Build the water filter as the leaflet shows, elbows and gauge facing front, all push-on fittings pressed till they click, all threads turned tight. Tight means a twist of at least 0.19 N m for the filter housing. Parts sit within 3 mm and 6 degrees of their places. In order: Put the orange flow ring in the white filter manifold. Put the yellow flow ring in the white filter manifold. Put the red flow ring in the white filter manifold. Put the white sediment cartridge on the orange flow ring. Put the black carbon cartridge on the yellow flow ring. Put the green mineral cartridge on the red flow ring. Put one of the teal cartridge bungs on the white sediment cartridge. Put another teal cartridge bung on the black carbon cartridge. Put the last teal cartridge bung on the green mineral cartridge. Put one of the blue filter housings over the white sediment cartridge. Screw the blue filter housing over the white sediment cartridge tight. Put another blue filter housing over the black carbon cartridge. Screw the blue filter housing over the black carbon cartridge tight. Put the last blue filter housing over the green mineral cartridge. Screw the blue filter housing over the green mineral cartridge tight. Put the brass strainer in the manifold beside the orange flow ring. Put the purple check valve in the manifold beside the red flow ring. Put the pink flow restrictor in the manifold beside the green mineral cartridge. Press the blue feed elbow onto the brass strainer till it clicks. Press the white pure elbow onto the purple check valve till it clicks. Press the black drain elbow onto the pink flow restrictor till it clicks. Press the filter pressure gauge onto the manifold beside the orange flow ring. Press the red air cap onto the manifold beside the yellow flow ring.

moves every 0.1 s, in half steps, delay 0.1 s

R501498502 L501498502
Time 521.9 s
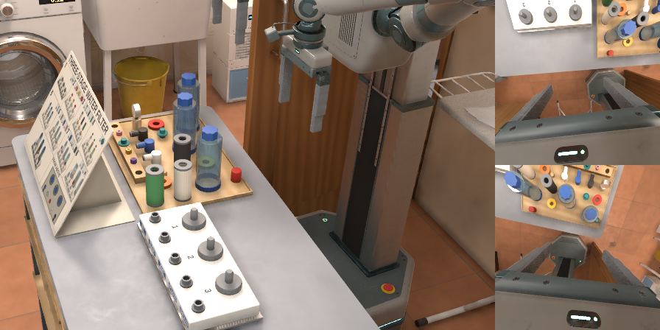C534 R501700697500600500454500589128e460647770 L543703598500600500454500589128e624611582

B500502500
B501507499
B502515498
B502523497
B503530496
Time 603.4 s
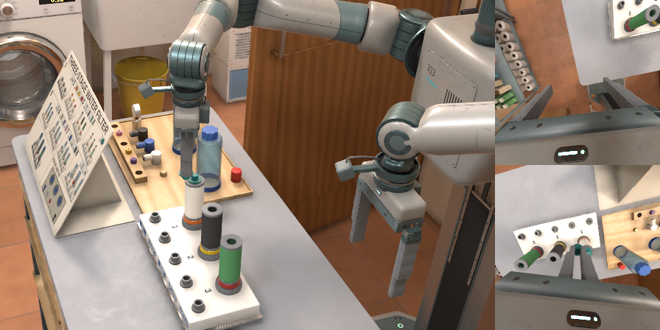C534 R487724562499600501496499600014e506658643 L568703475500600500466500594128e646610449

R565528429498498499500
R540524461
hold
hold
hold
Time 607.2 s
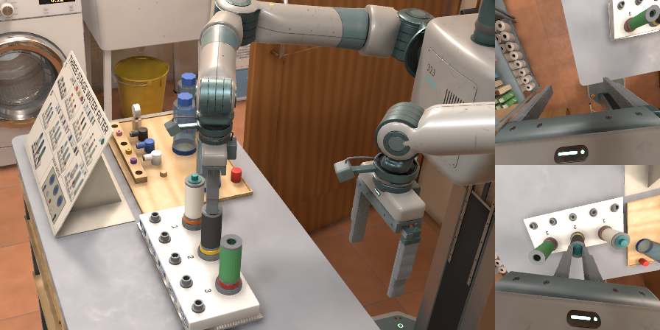C534 R497734550500600500495500600024e506663635 L568703475500600500466500594128e645610449

hold
hold
hold
R501468502
R501438511
R494420544
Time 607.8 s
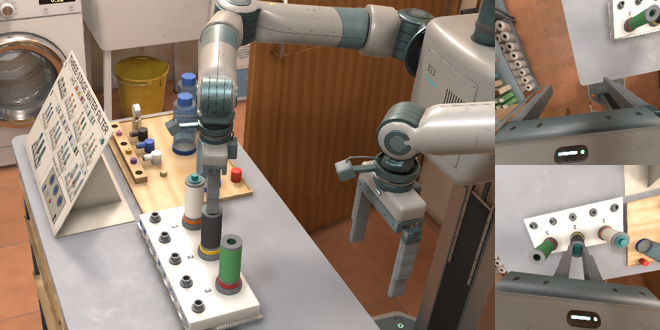C534 R497732550500600500495500600024e506661636 L568703475500600500466500594128e646610449

R489428584
R482454624500502500500
R478478647500506500503e503490632
R475494657501516498500e510502644
R475498657501526498500e518506644
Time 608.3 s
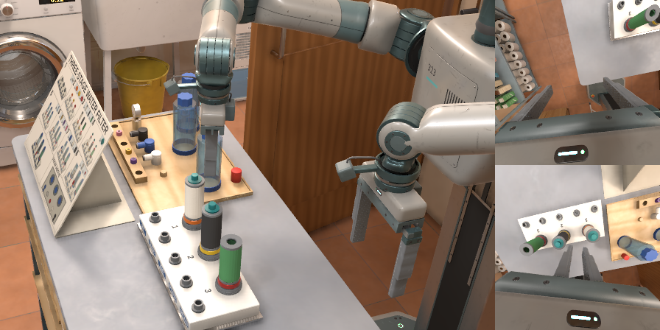C534 R494721572499600500497500600027e507656660 L568703476500600500466500594128e646610449

R478498656501534498500e526510640
R478500656501538498500e534510638
R477500658501540498500e541508630
R477500658501540498500e548508625
R477500658501540498500
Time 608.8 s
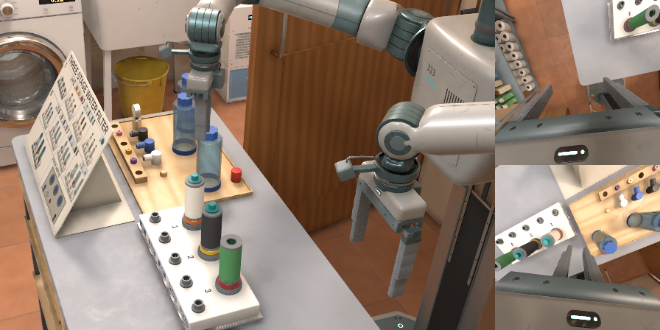C534 R488721607501600499524501597027e515657691 L568703476500600500466500594128e646610449

R478500656501540498500
R478498656500540500500
R476498655500540500500
R478498656500540500500e565514588
R478500656501540498500e565512580
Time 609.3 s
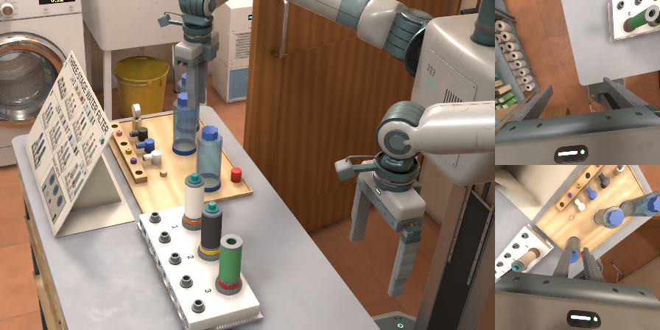C534 R483721641501600498552501585027e530662716 L568703476500600500466500594128e646610449

R478500656502540499500e563514571
R476500655502540499500e560516562
R476500655502538499500e554514552
R476498655500536500500e553512548
R478498656500526500500e547510540
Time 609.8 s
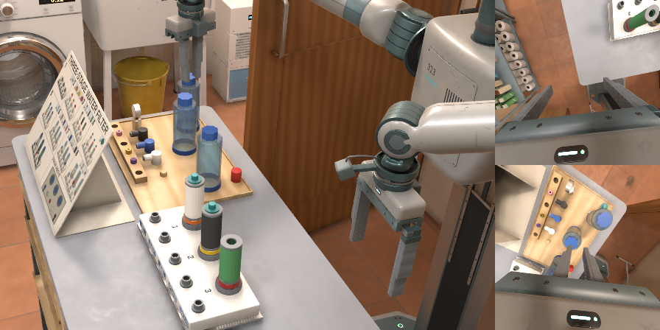C534 R477721676502600498575500566027e544665731 L568703476500600500466500594128e645610449

R478502654502516501500
R479524644
R482552624
R489594584
R494626544
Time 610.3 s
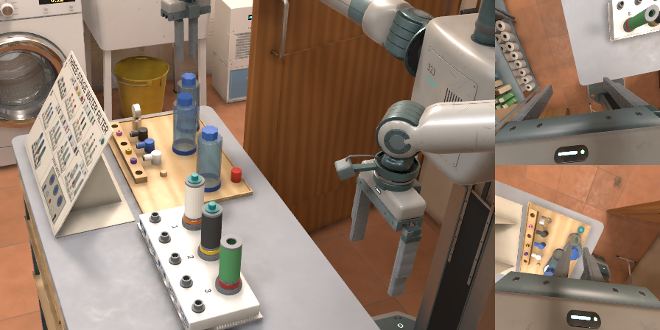C534 R472725705502600497582500558027e551667736 L568703476500600500466500594128e645610449

R499648512
R502650501
R504630499
R504602499e488516492
R502560499
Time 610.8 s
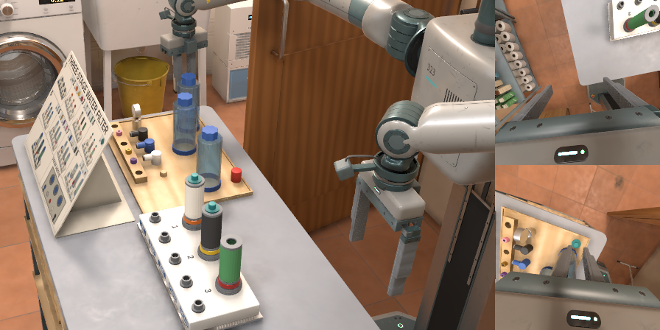C534 R472758711502600498581499558027e550675736 L568703476500600500466500594128e645610449

R502526499
hold
hold
hold
hold
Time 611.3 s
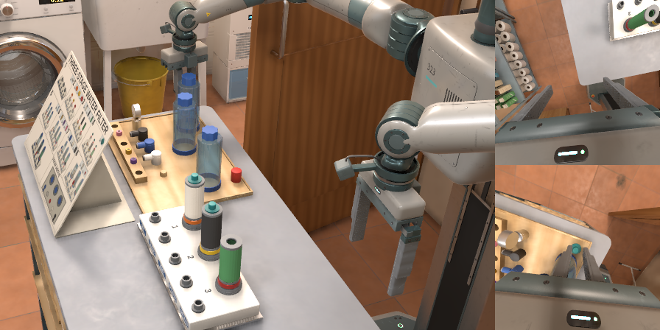C534 R472764711502600498581500558027e550675736 L568703476500600500466500594128e645610449

hold
R501496498
R501494496
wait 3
R501510496
R502522494
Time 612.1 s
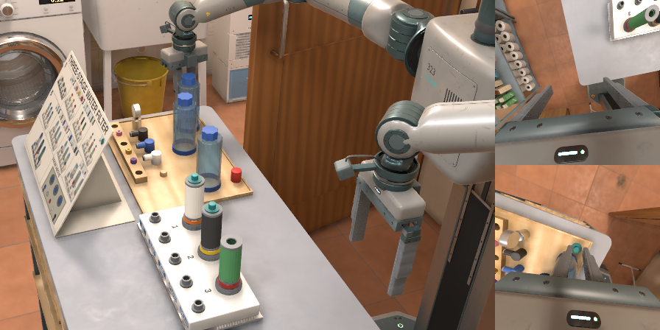C534 R471764710502600498581500558027e550675736 L568703476500600500466500594128e645610449

R502534494
R503536497
R502526499
hold
hold
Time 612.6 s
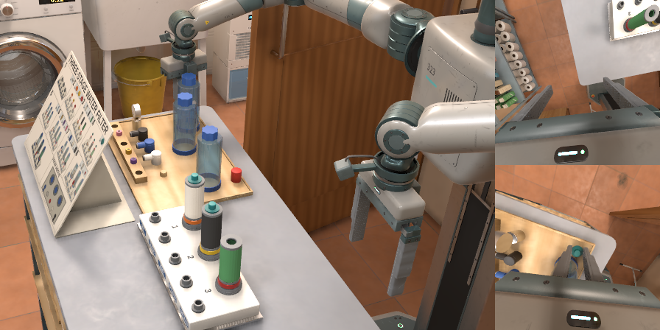C534 R471770710502600498581500558027e548677735 L568703476500600500466500594128e645610449

R502498499499502502473
hold
hold
hold
hold
hold
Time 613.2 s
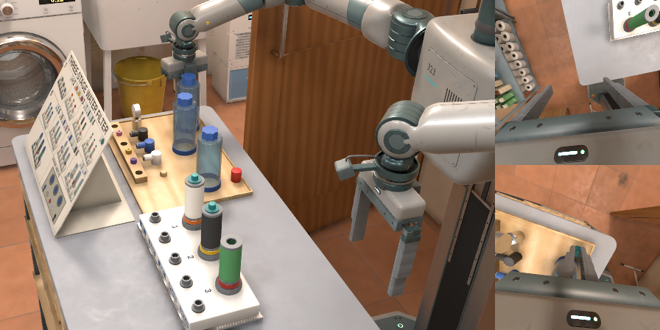C534 R471770710501600498582500557013e549677735 L568703476500600500466500594128e645610449

R502468501
R502434501
R502392501
R502368499
R502352499
R503348497
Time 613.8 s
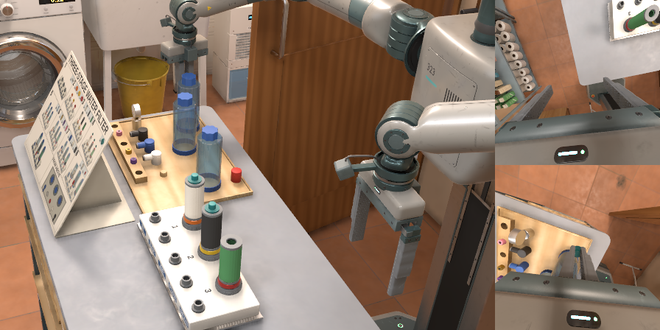C534 R471755710501600498582501557013e551674737 L568703476500600500466500594128e645610449

R504346493e495466495
R507352483501500498500e488464490
R512378447e481468484
R521412410e471474477
R526450375501498498500e464480471
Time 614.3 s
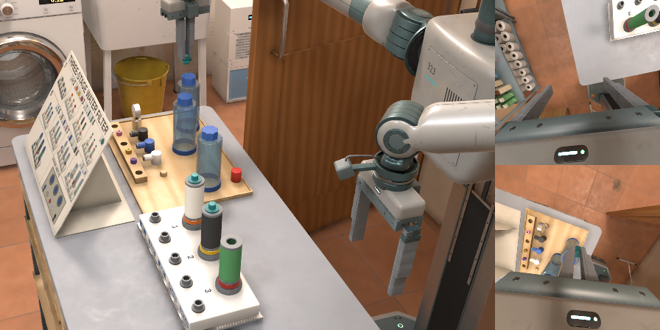C534 R472721705501600498582501557013e550666736 L568703476500600500466500594128e645610449

R531476359e461482468
R531490351498492499500
R533496349498488499500
R533498349498482499500
R533498349498480499500
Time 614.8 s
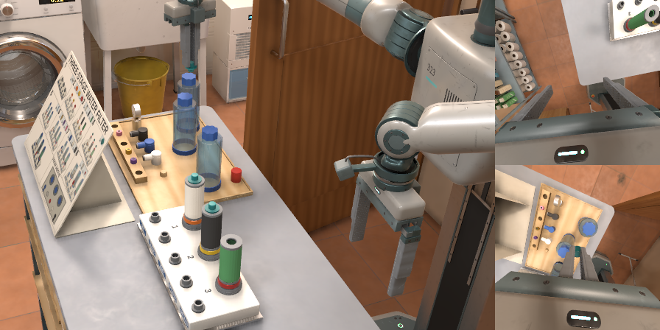C534 R478717674501600498579500561013e541662728 L568703476500600500466500594128e645610449

R531498349498478501500
R531498349499478502500e435480426
R531498351499478502500e434476417
R531496351500478500500e434474409
R533498351498478499500
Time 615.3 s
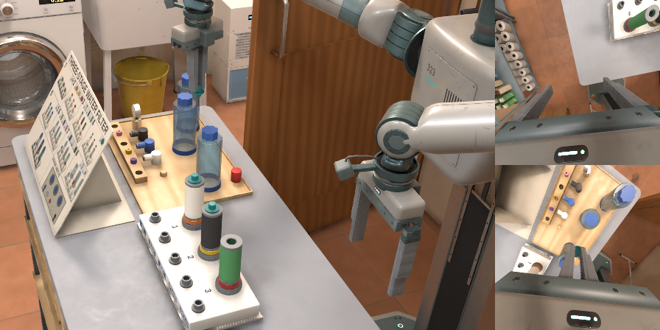C534 R484716640501600499568500574013e526658711 L568703476500600500466500594128e645610449

R533498351500478500500
R531496351499478502500
R531496351499478502500
R531496351498478499500e450486374
R533498351498478499500e457486370
